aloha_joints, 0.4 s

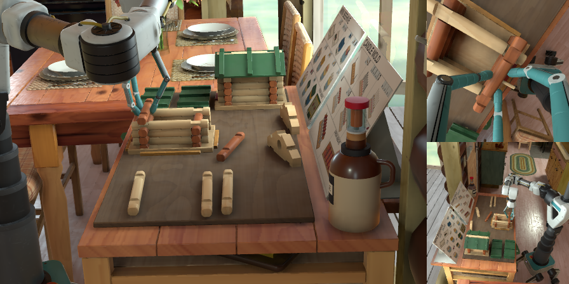R joints 74 70 -62 130 -90 101 84, 349 -240 100, 0 0 -100, -91 42 0, 31, tips 0 -16 201, 21 13 199, -21 13 199. Torso joints 312. Base. Camera -116 -1828 620, 35 87 -35, 92 -39 -4
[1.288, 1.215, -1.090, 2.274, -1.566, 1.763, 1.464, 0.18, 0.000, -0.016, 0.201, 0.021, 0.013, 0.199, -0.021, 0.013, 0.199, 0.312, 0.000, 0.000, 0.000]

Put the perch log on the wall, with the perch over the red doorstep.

[1.266, 1.218, -1.100, 2.278, -1.591, 1.742, 1.462, 0.09, 0.000, -0.005, 0.198, 0.019, 0.006, 0.198, -0.018, 0.005, 0.198, 0.312, 0.000, 0.000, 0.000]
